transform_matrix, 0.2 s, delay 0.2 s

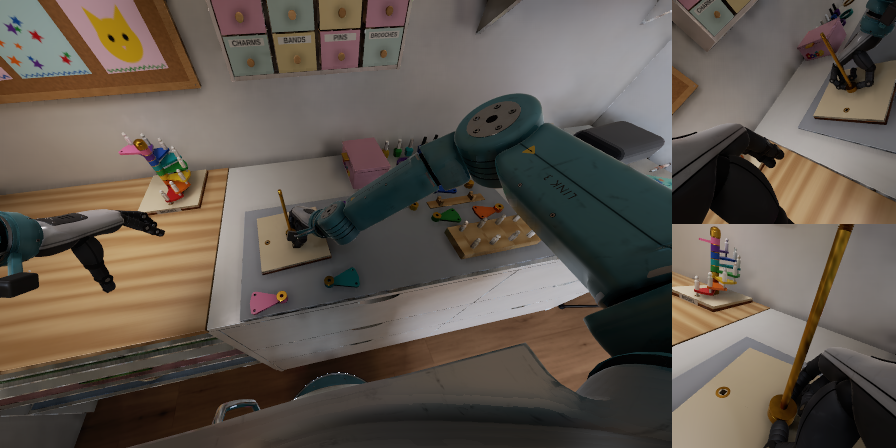R 510 29 21, 1 46 -89, 100 7 5, 11, tips 16 29 105, 18 66 107, 7 44 68. L 415 304 172, 0 0 -100, -91 42 0, 96, tips 15 12 123, 21 -106 124, 4 -106 125. Base. Head -12 52. Camera 130 -16 538, 60 -13 -79, -21 -98 0
right matrix: -0.088 0.996 0.011 0.510 0.883 0.073 0.463 0.029 0.461 0.050 -0.886 0.021; gripper: 0.011; thumb: 0.016 0.029 0.105; index: 0.018 0.066 0.107; middle: 0.007 0.044 0.068
left matrix: -0.420 -0.908 -0.001 0.415 -0.908 0.420 0.004 0.304 -0.003 0.003 -1.000 0.172; gripper: 0.096; thumb: 0.015 0.012 0.123; index: 0.021 -0.106 0.124; middle: 0.004 -0.106 0.125
base: 0.000 0.000 0.000
head: -0.209 0.906

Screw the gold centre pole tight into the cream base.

right matrix: 0.615 0.705 0.354 0.511 0.642 -0.708 0.294 0.026 0.458 0.046 -0.888 0.019; gripper: 0.000; thumb: 0.018 0.036 0.104; index: 0.019 0.059 0.104; middle: 0.007 0.045 0.063
left matrix: -0.420 -0.908 -0.002 0.416 -0.908 0.420 0.003 0.304 -0.002 0.003 -1.000 0.171
head: -0.208 0.905
